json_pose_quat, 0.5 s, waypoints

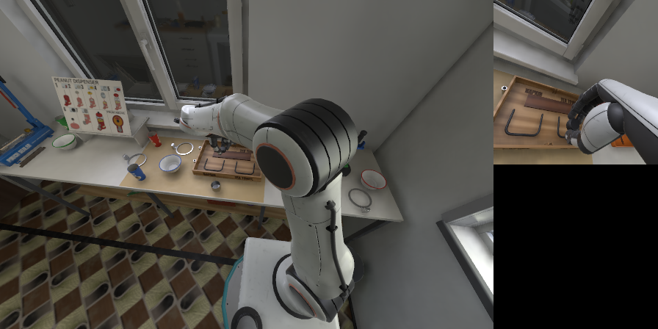R 559 346 1002, -1 0 -100, 91 -41 -1, 22, tips 21 43 177, 33 86 178, 8 86 178, -14 61 79, -31 59 73. Base. Camera 16 166 1589, 61 7 -79, 11 -99 0
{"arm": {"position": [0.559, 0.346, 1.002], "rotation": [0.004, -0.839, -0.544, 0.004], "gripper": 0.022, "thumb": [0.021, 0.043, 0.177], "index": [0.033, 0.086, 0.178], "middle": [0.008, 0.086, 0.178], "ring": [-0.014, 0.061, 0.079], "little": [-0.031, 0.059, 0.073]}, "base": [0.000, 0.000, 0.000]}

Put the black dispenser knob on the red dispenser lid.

{"arm": {"position": [0.619, 0.166, 1.062], "rotation": [0.000, -0.862, -0.507, 0.006], "gripper": 0.007, "thumb": [0.023, 0.061, 0.172], "index": [0.032, 0.078, 0.175], "middle": [0.008, 0.077, 0.174], "little": [-0.030, 0.058, 0.073]}}
